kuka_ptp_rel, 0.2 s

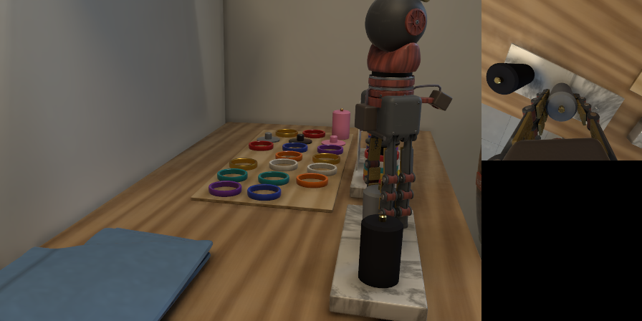R joints -36 16 40 100 1 24 12, 422 285 88, 0 0 -100, 40 -92 0, 52. Torso joints 314. Base. Camera 505 1030 372, 17 -95 -27, -98 -18 -1

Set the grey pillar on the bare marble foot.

PTP_REL {A1 -0.17, A2 0.00, A3 -0.02, A4 0.08, A5 -0.62, A6 -0.15, A7 24.40}
GRIP(42.3)
